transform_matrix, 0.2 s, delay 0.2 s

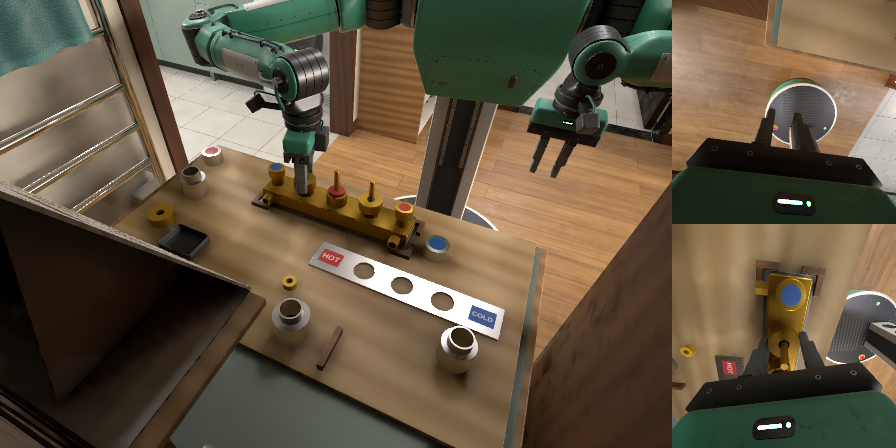R 496 -301 79, 2 -1 -100, -99 -12 -2, 44. L 380 140 118, 0 0 -100, -16 -99 0, 26. Camera 1076 -76 560, -69 -19 -70, -27 96 1
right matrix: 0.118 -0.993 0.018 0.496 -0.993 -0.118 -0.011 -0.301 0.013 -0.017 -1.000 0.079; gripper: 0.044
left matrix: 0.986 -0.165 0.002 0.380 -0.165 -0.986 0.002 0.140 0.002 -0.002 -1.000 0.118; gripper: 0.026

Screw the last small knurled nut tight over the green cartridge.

right matrix: 0.109 -0.994 0.017 0.496 -0.994 -0.109 -0.011 -0.301 0.012 -0.016 -1.000 0.080; gripper: 0.054
left matrix: 0.986 -0.165 0.002 0.380 -0.165 -0.986 0.001 0.140 0.002 -0.002 -1.000 0.118
